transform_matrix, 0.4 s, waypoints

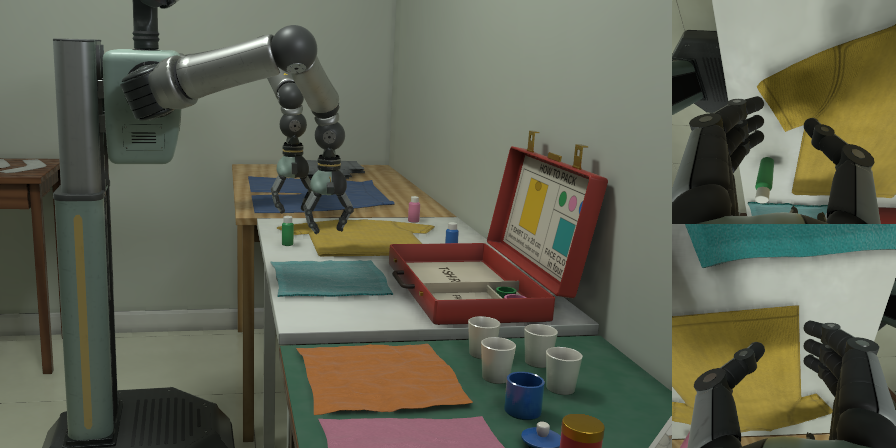R 504 -150 856, 0 1 -100, -100 6 0, 45, tips 0 -32 145, 23 31 146, 0 31 146, -23 31 146. L 446 94 855, 1 0 -100, 100 -5 1, 46, tips 0 33 145, 23 -31 147, 0 -31 147, -23 -31 147. Base. Camera 152 -1983 1312, 19 95 -24, 98 -19 3
right matrix: -0.059 -0.998 0.004 0.504 -0.998 0.059 0.012 -0.150 -0.012 -0.003 -1.000 0.856; gripper: 0.045; thumb: 0.000 -0.032 0.145; index: 0.023 0.031 0.146; middle: 0.000 0.031 0.146; ring: -0.023 0.031 0.146
left matrix: 0.047 0.999 0.007 0.446 0.999 -0.047 -0.003 0.094 -0.003 0.007 -1.000 0.855; gripper: 0.046; thumb: 0.000 0.033 0.145; index: 0.023 -0.031 0.147; middle: 0.000 -0.031 0.147; ring: -0.023 -0.031 0.147
base: 0.000 0.000 0.000

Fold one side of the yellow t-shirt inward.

right matrix: -0.060 -0.998 0.004 0.503 -0.998 0.060 0.011 -0.150 -0.012 -0.003 -1.000 0.853; gripper: 0.042; thumb: 0.000 -0.029 0.145; index: 0.023 0.028 0.146; middle: 0.000 0.028 0.146; ring: -0.023 0.028 0.146
left matrix: 0.050 0.999 0.006 0.445 0.999 -0.050 -0.003 0.094 -0.003 0.006 -1.000 0.852; gripper: 0.043; thumb: 0.000 0.030 0.145; index: 0.023 -0.027 0.147; middle: 0.000 -0.027 0.147; ring: -0.023 -0.027 0.147
